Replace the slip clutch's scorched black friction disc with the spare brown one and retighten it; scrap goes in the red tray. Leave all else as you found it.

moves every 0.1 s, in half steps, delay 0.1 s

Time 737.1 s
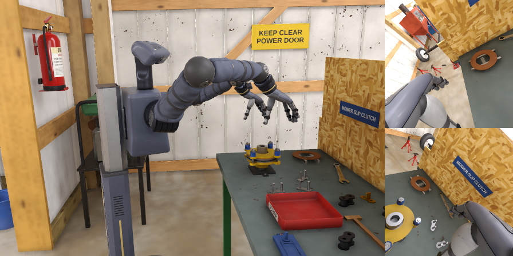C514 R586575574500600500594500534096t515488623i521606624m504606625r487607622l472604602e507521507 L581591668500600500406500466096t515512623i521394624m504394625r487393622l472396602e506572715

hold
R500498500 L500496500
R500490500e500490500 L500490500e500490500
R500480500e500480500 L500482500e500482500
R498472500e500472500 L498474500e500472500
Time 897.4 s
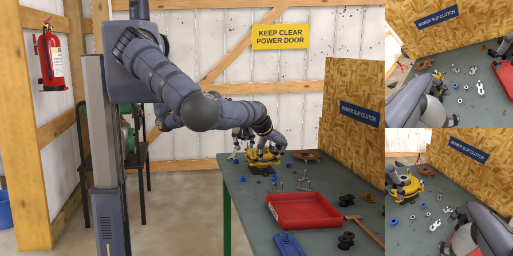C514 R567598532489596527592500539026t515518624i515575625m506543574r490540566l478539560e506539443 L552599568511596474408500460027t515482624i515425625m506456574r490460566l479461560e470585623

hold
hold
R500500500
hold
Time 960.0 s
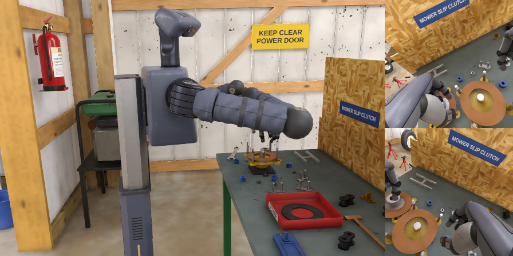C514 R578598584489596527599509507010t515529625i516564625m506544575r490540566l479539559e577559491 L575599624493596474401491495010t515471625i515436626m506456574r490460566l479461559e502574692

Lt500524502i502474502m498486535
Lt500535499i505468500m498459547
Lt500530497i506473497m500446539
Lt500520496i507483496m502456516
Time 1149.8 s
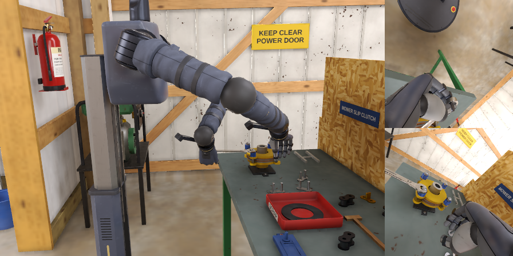C514 R581608559507598519536480591017t515531625i521563626m504563625r488563622l472565610e531534467 L517612593523508597508401507000t518459623i520449624m502445626r487448622l473424610e535546612

L500498500
hold
L498500502
L500500512500502500500
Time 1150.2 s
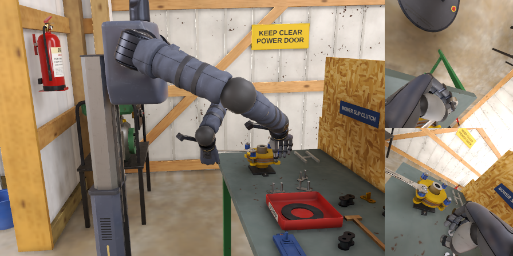C514 R581608559507598519536480591017t515531625i521563626m504563625r488563622l472565610e531534467 L518612593523508597508401507000t518459623i520449624m502445626r487448622l473424610e535546612

L503498524500506500500
L503498526500508498500
L500500520500508498500
L501500514
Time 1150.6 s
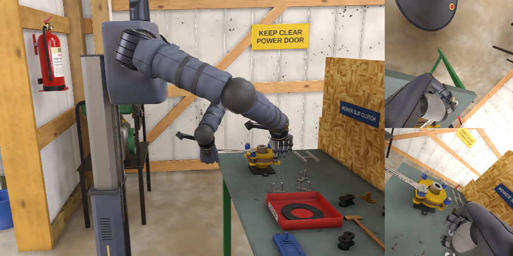C514 R581608559507598519536480591017t515531625i521563626m504563625r488563622l472565610e531534467 L518612596527509596508401507000t517459623i520449624m502445626r487448622l473424610e536545614

R500500502
hold
L500500512500500500500
L500500512
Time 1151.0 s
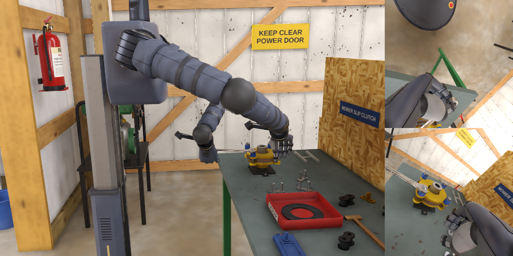C514 R581608558507598519536479591017t515531625i521563626m504563625r488563622l472565610e531534467 L518611597529508595508401506000t517459623i520449624m502445626r487448622l473424610e536545615

L501500516500502500500
L503500522500504500500
L503500526500506498500
L504502528502508498500
